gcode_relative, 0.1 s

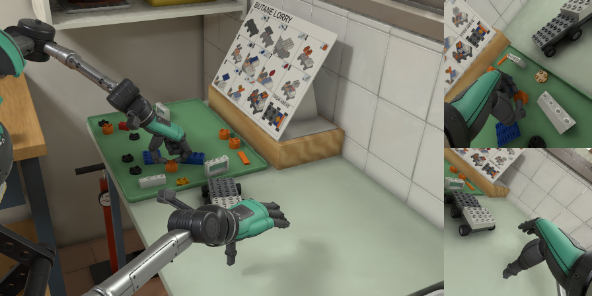R 567 -95 65, 26 29 -92, 77 52 38, 96, tips 15 -12 123, 21 106 124, 4 106 125, -13 107 122, -28 104 102. L 435 270 22, 0 1 -100, -100 -3 0, 8, tips 17 -30 106, 18 -62 107, 6 -43 72, -10 -40 64, -21 -39 58. Base. Camera 391 -802 674, 14 86 -49, 99 -16 1

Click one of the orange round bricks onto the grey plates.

T2 G91 G1 X6.4 Y-8.0 Z8.2 A0.0 B0.0 C-0.2 S5.7
T2 M100 (middle) 0.0 0.0 -0.9
